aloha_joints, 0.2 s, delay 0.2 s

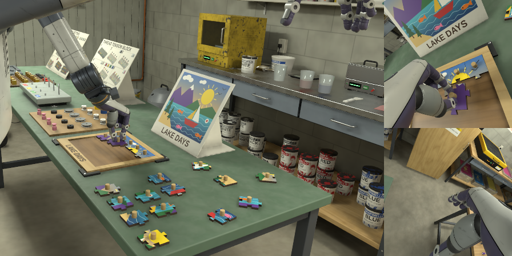R joints 110 17 -81 83 -106 91 -116, 607 -13 468, 0 0 -100, 100 0 0, 96, tips 15 -12 123, 21 106 124, 4 106 125, -13 107 122, -28 104 102. L joints -3 107 -55 111 6 -27 124, 341 584 63, 0 0 -100, -82 -57 0, 1, tips 15 -34 125, 17 -56 126, 7 -45 63, -10 -41 57, -21 -41 51. Torso joints 789. Camera 247 -568 478, 27 91 -31, 96 -26 7
[-0.054, 1.872, -0.958, 1.938, 0.102, -0.467, 2.158, 0.01, 0.015, -0.034, 0.125, 0.017, -0.056, 0.126, 0.007, -0.045, 0.063, -0.010, -0.041, 0.057, -0.021, -0.041, 0.051, 1.926, 0.304, -1.422, 1.448, -1.852, 1.594, -2.022, 1.00, 0.015, -0.012, 0.123, 0.021, 0.106, 0.124, 0.004, 0.106, 0.125, -0.013, 0.107, 0.122, -0.028, 0.104, 0.102, 0.789]

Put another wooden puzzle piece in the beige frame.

[0.043, 1.809, -1.091, 1.621, -0.003, -0.194, 2.202, 0.00, 0.017, -0.046, 0.121, 0.018, -0.044, 0.122, 0.007, -0.045, 0.063, -0.010, -0.042, 0.056, -0.021, -0.041, 0.051, 1.926, 0.304, -1.422, 1.446, -1.852, 1.593, -2.023, 1.00, 0.015, -0.012, 0.123, 0.021, 0.106, 0.124, 0.004, 0.106, 0.125, -0.013, 0.107, 0.122, -0.028, 0.104, 0.102, 0.789]
